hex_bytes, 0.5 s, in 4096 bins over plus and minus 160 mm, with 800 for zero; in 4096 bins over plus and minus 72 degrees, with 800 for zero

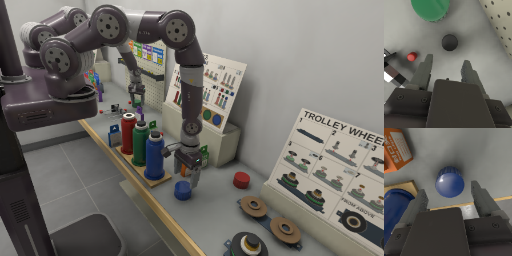R 30 517 602, -1 100 0, 65 1 -76, 84. L -303 524 1307, 2 98 19, 99 0 -12, 56. Base. Camera 598, 5 46 89, 99 -10 0

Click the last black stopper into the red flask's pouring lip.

8008008008008008001C88287F084C8027FF7F7687800800800
